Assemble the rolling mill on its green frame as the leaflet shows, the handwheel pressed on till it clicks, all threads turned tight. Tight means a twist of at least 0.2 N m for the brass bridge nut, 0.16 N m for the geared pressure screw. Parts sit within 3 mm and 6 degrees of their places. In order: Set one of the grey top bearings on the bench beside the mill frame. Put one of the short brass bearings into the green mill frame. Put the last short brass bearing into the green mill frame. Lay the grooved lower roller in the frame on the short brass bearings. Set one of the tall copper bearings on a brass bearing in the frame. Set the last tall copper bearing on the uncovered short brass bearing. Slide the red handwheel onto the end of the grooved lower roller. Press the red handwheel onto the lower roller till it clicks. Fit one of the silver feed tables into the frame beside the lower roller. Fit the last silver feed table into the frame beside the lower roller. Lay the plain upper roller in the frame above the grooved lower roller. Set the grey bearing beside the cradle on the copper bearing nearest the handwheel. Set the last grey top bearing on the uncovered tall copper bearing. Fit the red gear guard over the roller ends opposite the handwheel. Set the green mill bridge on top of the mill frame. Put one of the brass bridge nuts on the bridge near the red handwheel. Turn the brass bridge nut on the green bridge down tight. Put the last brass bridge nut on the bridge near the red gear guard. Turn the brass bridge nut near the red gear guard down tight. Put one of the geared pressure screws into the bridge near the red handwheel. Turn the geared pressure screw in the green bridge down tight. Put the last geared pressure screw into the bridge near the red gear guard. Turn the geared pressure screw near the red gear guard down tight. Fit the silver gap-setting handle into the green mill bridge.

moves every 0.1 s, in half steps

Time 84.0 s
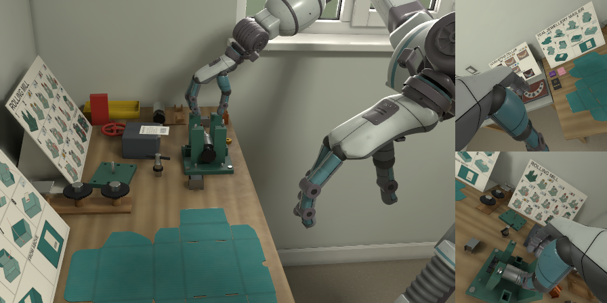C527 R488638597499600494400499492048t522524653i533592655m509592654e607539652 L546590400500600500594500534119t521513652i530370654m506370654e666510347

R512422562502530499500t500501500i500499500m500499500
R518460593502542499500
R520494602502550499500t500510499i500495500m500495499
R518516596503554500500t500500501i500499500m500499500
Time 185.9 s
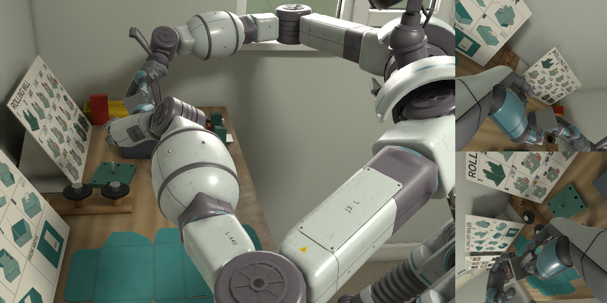C527 R444618549515499401454588492000t521550653i537573656m507554649e554587654 L446614522492515599583446515074t522489653i534395655m509394654e514614368

L497508530e481514524
R502498499 L500502518e488508516
L500502506500498500500e495504507
Rt504528487i492476490
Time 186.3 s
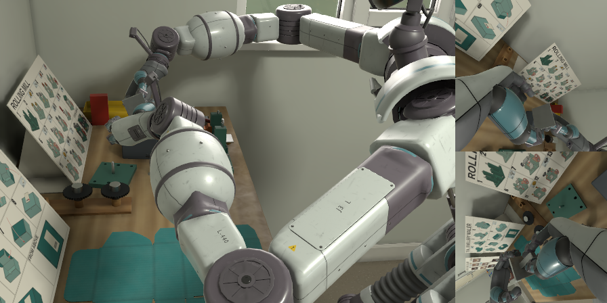C527 R444618549515499401454588492000t521551653i538573656m507554649e554586654 L446615526492514599582445515076t522490653i534394655m509394654e511616372

hold
hold
hold
L501498513495498507500
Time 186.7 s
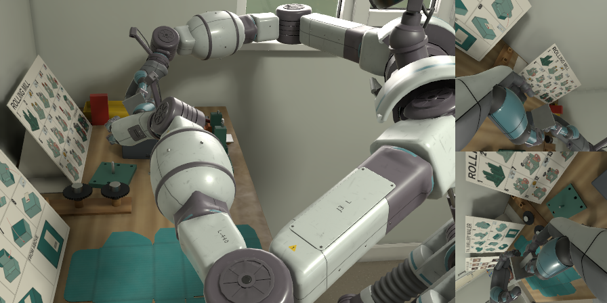C527 R444618549515499401454589492000t521550653i535574656m507554649e554586654 L446615526491514599582445515076t522490653i534394655m509394654e511616372

Rt505528488i494474490 L501494528491494511500
L502494538485492513500
L499494538482490516500t500498500i500502500m500502500
L498498537486492512500t500497500e467504545
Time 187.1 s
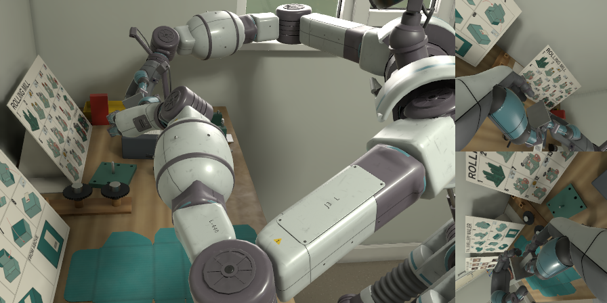C527 R444618549515499401454588492000t521550653i536574657m507554649e554586654 L445615532484523596586455525075t522490653i534395655m509394654e505618380

L496504532492496507500t500487500i500506500m500506499e475504538
L497506524t500499500i500501500m500501500e484508527
L498506515e492508518
L499502508e495504510
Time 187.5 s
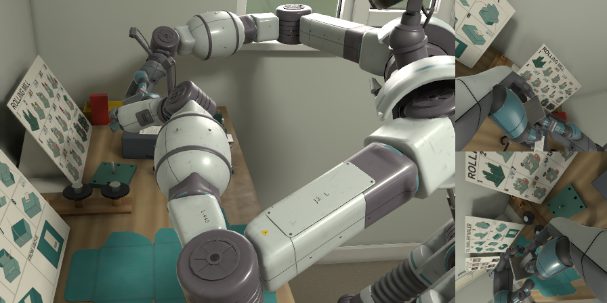C527 R444618549515499401454589492000t521550653i536574657m507554649e554586654 L445616538482525595587459528068t522485653i534397655m509397654e501619386

Lt500502500e498500504
Rt506528488i493474489
Lt500498500i500502500m500502500
Lt500495500i500505500m500505500
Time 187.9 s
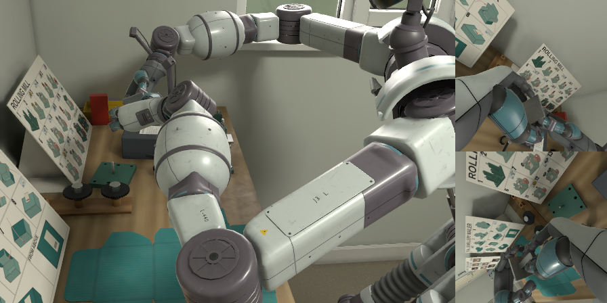C527 R444618549515499401454588492000t521551653i539572656m507554649e554586654 L445616538482525595587459528070t521487653i534397655m509397654e501619387

Lt500495500i500505500
Rt507528488i490475489 Lt500495500i500505500m500505500
Lt500496500i500505500m500505500
Lt500496500i500505500m500505500
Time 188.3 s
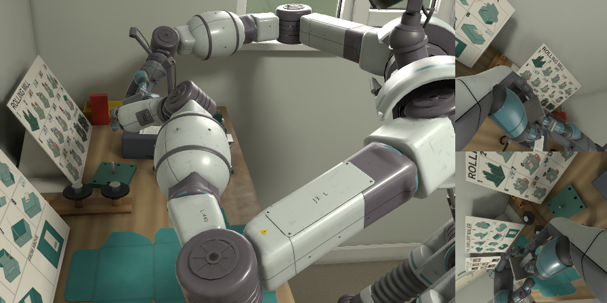C527 R444618549515499401454589492000t521550653i536574657m507554649e554586654 L445616538482525595587459528057t522481653i534404655m509403654e501619387

Lt500496500i500505500m500505500
Ri494472488 Lt500496500i500505500m500505500
Lt500496500i500505500m500505500
Lt500496499i500502499m500502499
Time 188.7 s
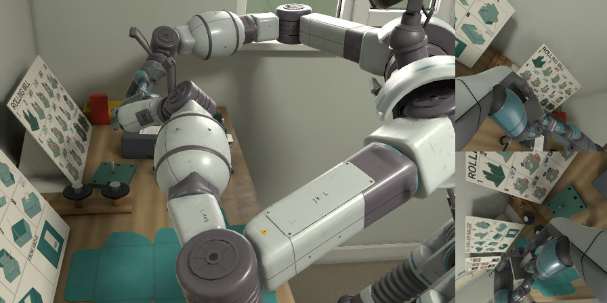C527 R444618549515499401454589492000t522550653i537573656m507554649e554586654 L445616538482525595587459528049t521478653i534409655m509408655e501619387

Lt501483497i499507498m500507497
Lt502472494i499512498m499513496
Rt508528488 Lt503469492i498514497m499515495
L499500498500498500500t503469492i498516497m499516496
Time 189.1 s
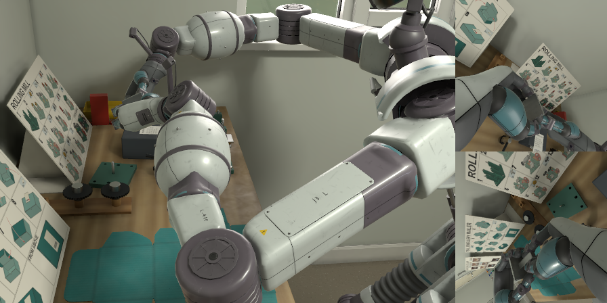C527 R444618548515499401454589492000t522550653i538573656m507554649e553586654 L445616539482525595587459527037t522470652i534413654m509413653e501620387

Li498517496m500514496
Lt502475493i499517496
Li499517496m500508498
Lt501481495i499512498m500506499
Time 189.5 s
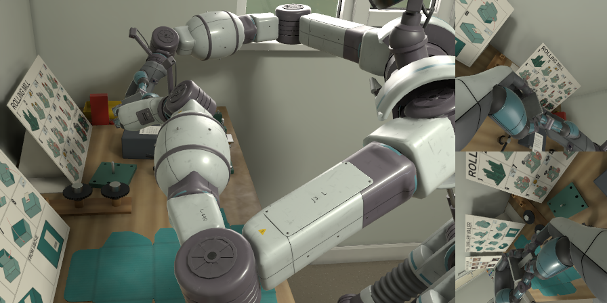C527 R444618548515499401454588492000t522550653i538573656m507554649e553586654 L445616539482525595587459528029t522467652i534415653m509419652e501620388

L499500490t500493498i499504499m500502499
Rt509528488i491472488 Lt500499500i499499500m500500499
Lt500499500m500500499
Lt500499500i500499500m500499500
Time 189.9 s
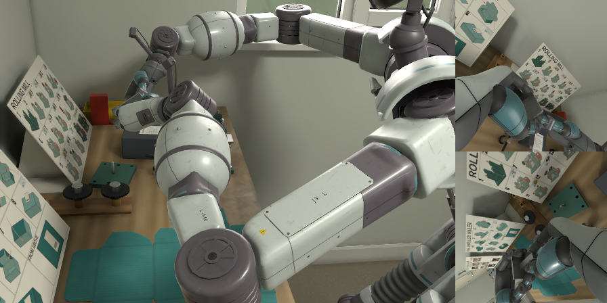C527 R444618548515499401454588492000t521549653i528576657m507553649e553586654 L445616539482525595587458528037t524472653i533411654m509418653e501620387

Lt498497499m500499500
Lt497497499i500500499m500497500
Rt509530487i503470488 Lt496502499i500495500m500490500
Lt496508499i500490500m500484500
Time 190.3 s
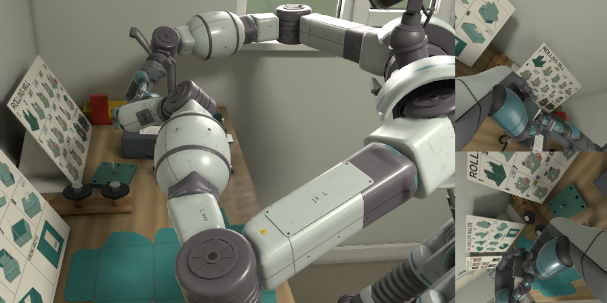C527 R444618549515499401454588492000t522549654i527576657m507553648e554587654 L444616539481525595586458528045t524475653i533407654m509412653e501620387

Lt496514499i500486500m499480500
Rt506529488 Lt498513500i500488500m500488501
Lt500506501i500497500m500497501
Lt501500501i500503500
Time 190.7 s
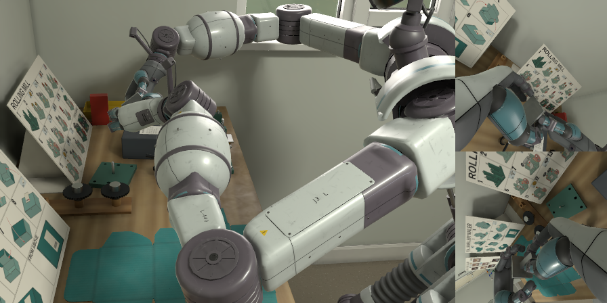C527 R444618549515499401454588492000t523549653i533575657m507553648e554586654 L444616538481525595587459528074t520489652i533394654m509395654e501620387

L502498496
L502498493
L502498493
hold
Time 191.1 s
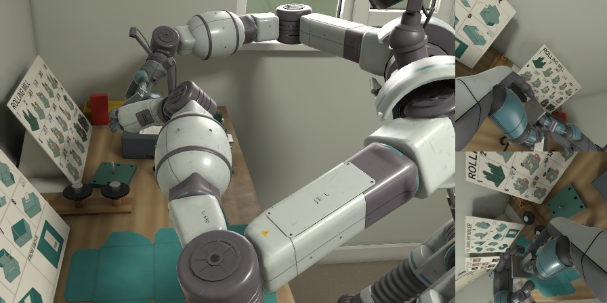C527 R444618549515499401454588492000t523549653i533575657m507553648e554586654 L445615537481525595587459528070t521487653i533397654m509397654e502619386

hold
hold
L500502500506498492500
L500504500511494485500
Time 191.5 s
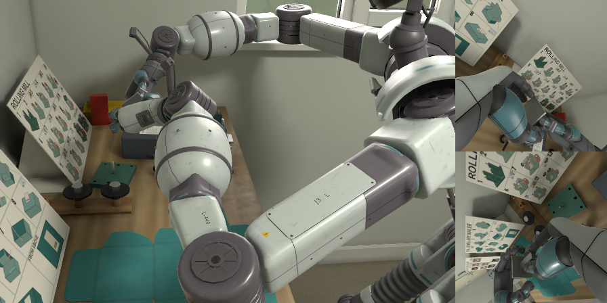C527 R444618549515499401454588492000t523549653i533575657m507553648e554586654 L445616537481523595584454528070t521487653i533397654m509397654e502620386

L500504500514492482500e507528508
L500504500512492484500e511542512
L500504500508496491500
hold
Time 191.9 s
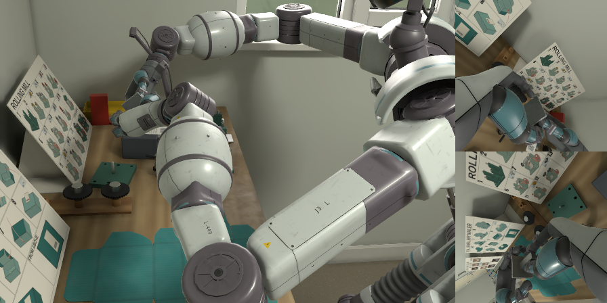C527 R444618549515499401454588492000t523549653i533575657m507553648e554586654 L445616537479518596579445528070t521487653i533397654m509397654e503626388

Rt505528488
Lt500498500i500502500m500501500
Lt500495500i500506500m500505500
hold
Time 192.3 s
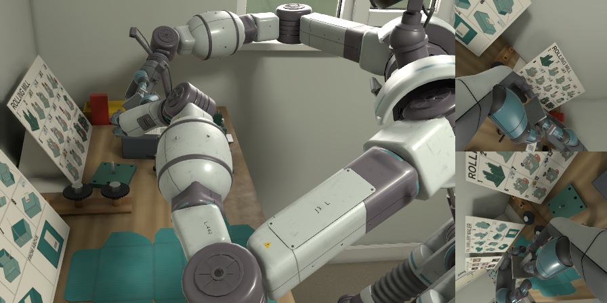C527 R444618549515499401454588492000t522549653i533575657m507553648e554586654 L445616537479518596579445527063t521484653i533401654m509400654e504626388

Lt500496500i500505500m500505500
Lt500496500i500505500m500504500
Lt500496500m500504500
Lt500496500i500504500m500504500
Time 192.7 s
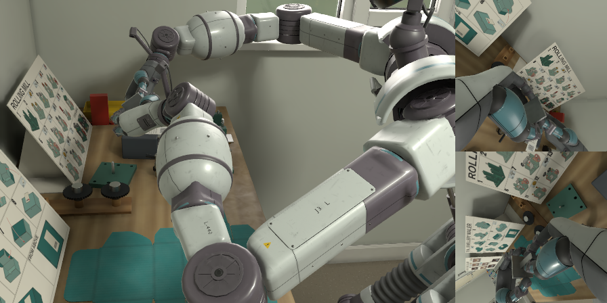C527 R444618549515499401454588492000t522549653i533575657m507553648e554586654 L445616537479518596579445527054t521480653i533407654m509405654e504626388

Lt500501500i500504500m500504500
Li500499500m500504500
Lm500504500
Lm500501500
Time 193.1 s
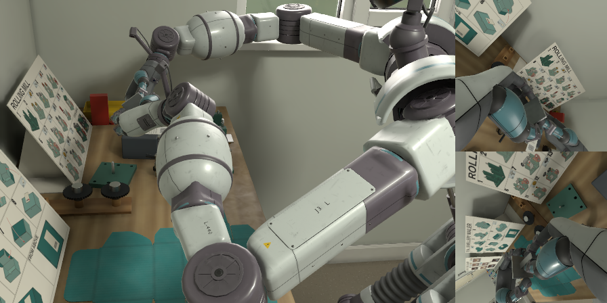C527 R444618549515499401454588492000t522549653i533575657m507553648e554586654 L444616537479518596579445528054t521481653i533406654m509409654e504626388

Lt501492500i500504500m500502500
Lt501485498i500508499m500505498
Lt501480497i499510499m500508498
Lm500509498
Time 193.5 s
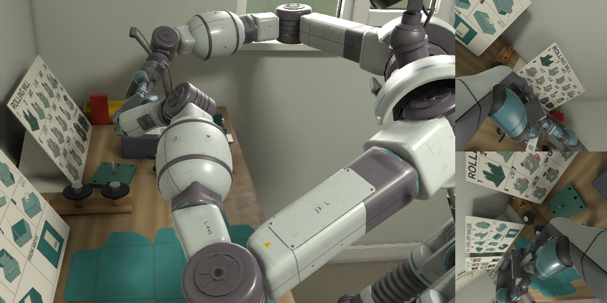C527 R444618549515499401454589492000t522549653i533575657m507553648e554586654 L445616537479518596579445528049t521478653i533409654m509409654e503626388

Rt504527489 Lt501481497i499510499m500510498
hold
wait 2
Rt502514495i498485495m500499499
Rt501500500i500499500m500499500
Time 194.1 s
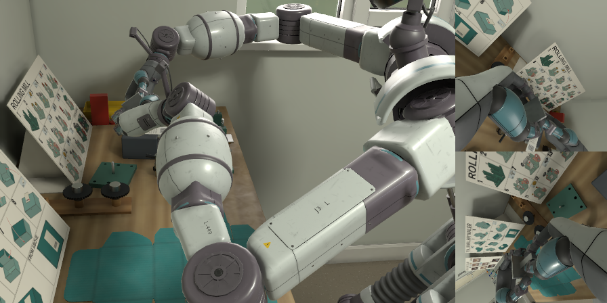C527 R444618549515499401454589492000t522549653i533575657m507553648e554586654 L444616537479518596579445528048t521478653i534409655m509409654e503626388

Rt500499500i500501500m500501500
R500500500
Rt500500499i499500499m500502500
Rt500499500i499500500m500502501
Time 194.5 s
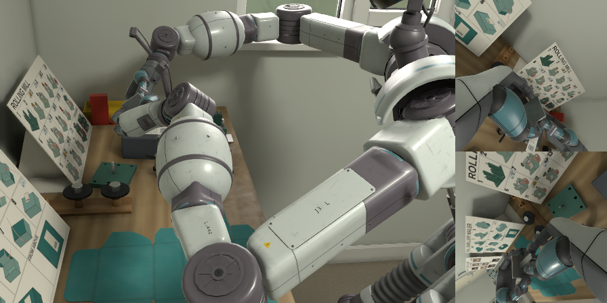C527 R444618549515499401454588492000t523547653i534577657m507553648e554586654 L444616537479518596579445528048t521478653i534409655m509409654e504626388

Rt499496500i499504499m499507501
Rt499492500i500505499m500516504
Rt499490500i500505498
Rt499489500i501505499m501517504
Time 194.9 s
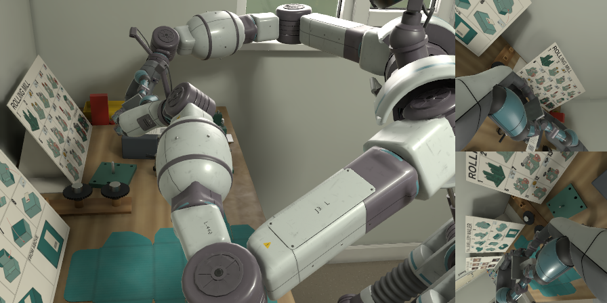C527 R444618549515499401454588492016t521538654i533582656m507567651e554586654 L444616537479518596579445528041t522472653i533411655m509410654e503626388

Rt500489499i501506499m502518503 Lt501488498i499509498m499510497
Rt501489499i500507500m502517502 Lt501489498i499512497m499513496
Rt501491499i500504500m501511501
Rt500498500m501505500 Lm500511497
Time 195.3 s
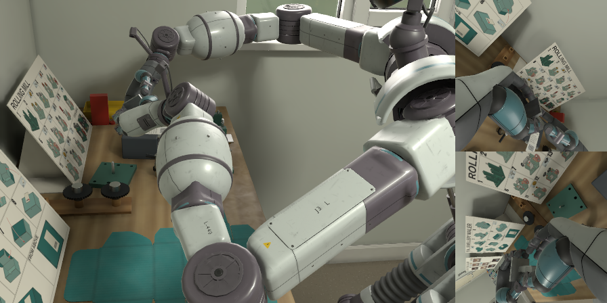C527 R444618549515499401454588492044t521524653i533589655m509587654e554586654 L445616537479518596579445528034t522468652i533414654m509414654e503626388

Rt500502500 Lt501489498
hold
R498500507t500502500
R496502522
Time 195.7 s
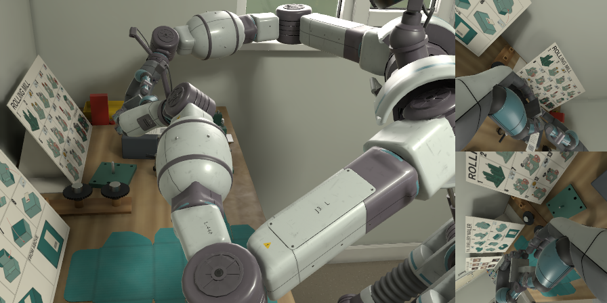C527 R443618550515499401454588492043t522526653i534589655m509589654e554586654 L445616537479518596579445527034t522468652i533414654m509414654e504626388

R493502541
R491502553
R491504559e508500506
R489504563e511498506
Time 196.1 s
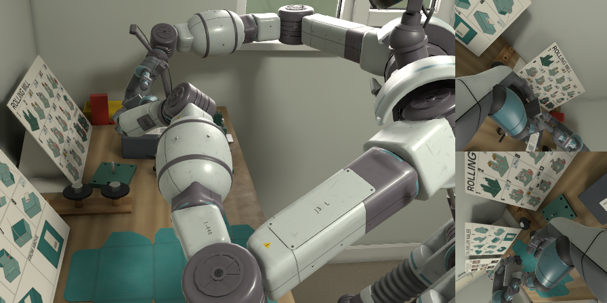C527 R441619562515499401454589492042t522526653i534589655m509589654e556587655 L445616537479518596579445528034t522468652i533414654m509414654e503626388

R489502557e505502503
R491502548e504502502
R494506532
R498502515
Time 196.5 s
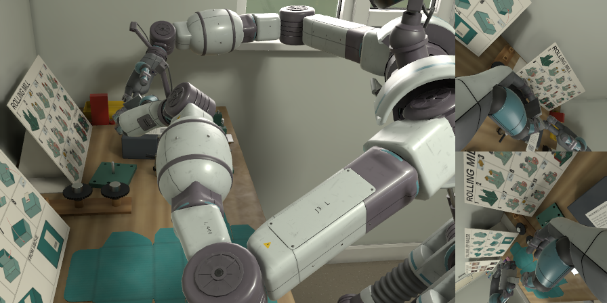C527 R440619571515499401454589492042t522526653i534589655m509589654e557588656 L445616537479518596579445528034t522468652i533414654m509414654e504626388

hold
hold
hold
R505482493509498513500t500502500i500498500m500498500 L497498500496500493500
R508468488518498527500t500505499i500496499 L492496499492500485500
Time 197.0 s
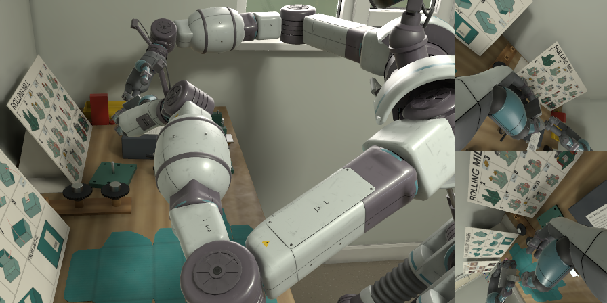C527 R440617571516504401448585495040t522527653i534588655m509588654e558587656 L444616537480520596577442528034t522468652i533414654m509414654e503625388

R511460485526498536500t500501500i500499500m500499500 L484492500486500478500
R511466485533498540500t500502500i500498500m500499500 L477494501479500467500
R509468486534498542500t500508499i500496499m500496499e525456513 L473490502474498459500
R508474488534498542500t500500501i500501500m500500501e527458513 L470490502472496456500
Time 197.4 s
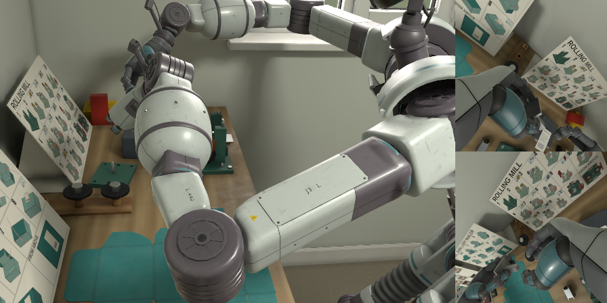C527 R442611568512532406425565513031t522533652i534584654m509585654e563579659 L439616537486539591559430539034t522468652i533414654m509414654e495616395

R509476489536498541500m500501500e525458510 L471490504473496457500
R509478486537498539500 L476492503475496463500t500489498
R509478486538498541500t500498500m500501500 L483494502482496473500
R509480486540496539500 L490496501487496482500
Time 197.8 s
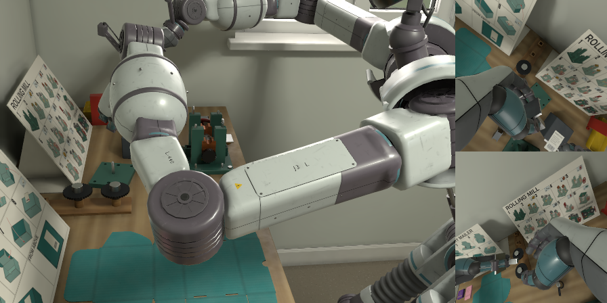C527 R443608566499559419409533525038t521529654i534587655m509587654e568571661 L435615537496554584540424551034t522468652i533414654m509414654e487607406

R510480484540496537500 L494496500
R510480484540498537500
R510482481542498535500e506468498
R508478479543498534500e498470494
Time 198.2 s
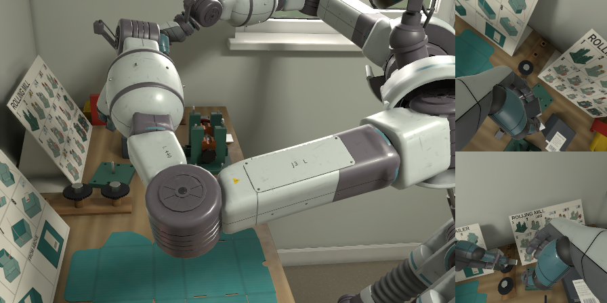C527 R445604563482579441404499528038t521529653i534587655m509587655e570564661 L435615537496556583538424553034t522468652i533414654m509414654e486605409

R509480474543496534500e488476489
R508484469542496532500e480482486
R500498463537498526500e467486481
R491514460528498520500 Le497496500
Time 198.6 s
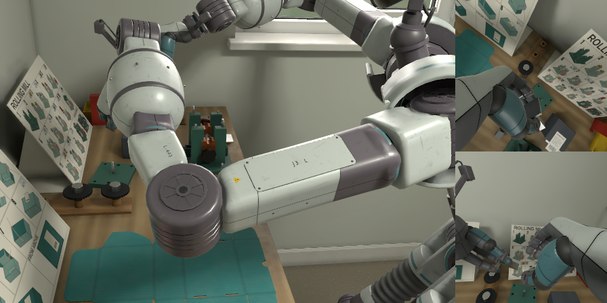C527 R445602557465587465407471522038t521529653i534587655m509587655e566559658 L435615537496556583538424553034t522468652i533414654m509414654e486605409

R487520467518498511500
R487516477 L497494500500500500500
R494512490
hold
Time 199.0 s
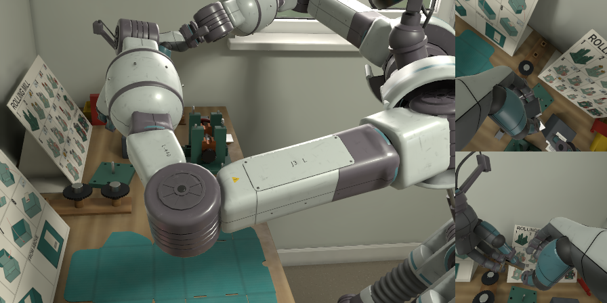C527 R442605553462587469408467519038t521529653i534587655m509587655e560560655 L434615537496556582538424553034t522468652i533414654m509414654e486604408

hold
R502500499
hold
hold
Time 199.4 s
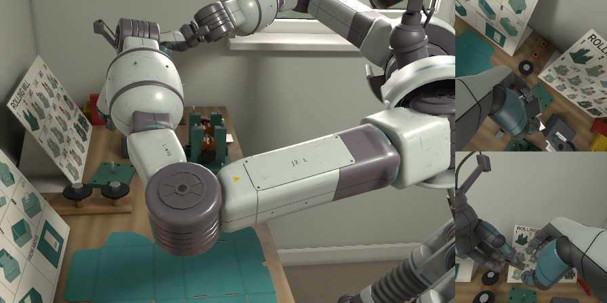C527 R442605553462587469408467519038t521529653i534587655m509587655e560560655 L435615537496556583538424553034t522468652i533414654m509414654e486604409

Lt499489498
R500500500
hold
hold
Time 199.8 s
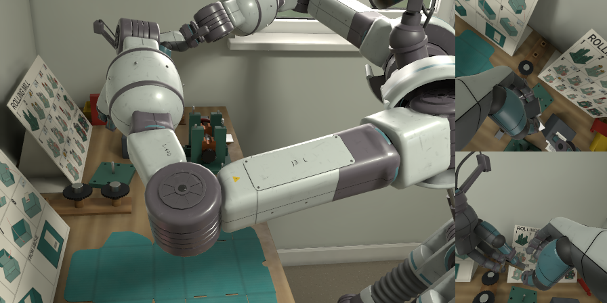C527 R442605553462587469408467519038t521529653i534587655m509587655e560560655 L435615537496556583538424553034t521468652i533414654m509414654e486604409

R493508492498502501500t500503500i500498500m500498500
R488518486i500499500m500499500
R483526483t501510498i500496499m500496499 L500500500
R481528485501502502500t500501500i500499500m500499500
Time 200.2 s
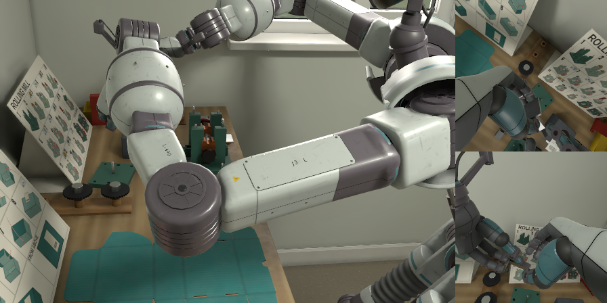C527 R439609550461587469408466520029t522535653i534585654m509585654e556562653 L435615537496556582538424553034t521468652i533414654m509414654e486604409

R485526486t500506499i500497499m500497499
R489522491t499496501i500500501m500500501
R492518494498500501500e488508492
R495512494m500501500e492500494
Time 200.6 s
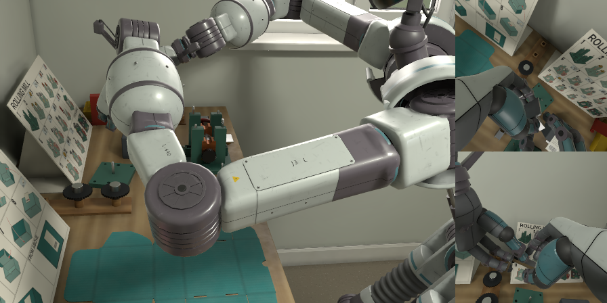C527 R437614548461587469408466521032t521532653i534585655m509584655e552565651 L435615537496556582538424553034t521468652i533414654m509414654e486604409

R497508497t500499500e496504498
Re497500497
hold
Rt500502500i500496499m500499500
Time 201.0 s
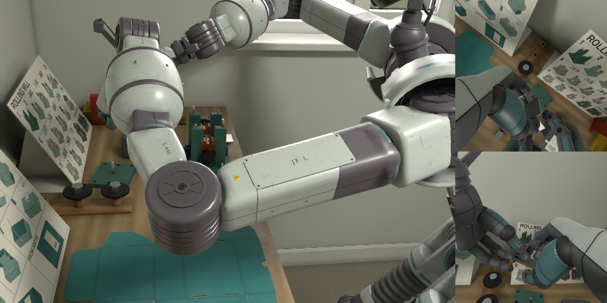C527 R436614547460586469409465521032t521532653i534584655m509585654e552564651 L435615537496556583538424553034t521468652i533414654m509414654e486604408

R503504500t500505500i500493499m500496500
Rt500505500
Rt500504500i500496500m500496500
Rt500504500i500496500m500496500
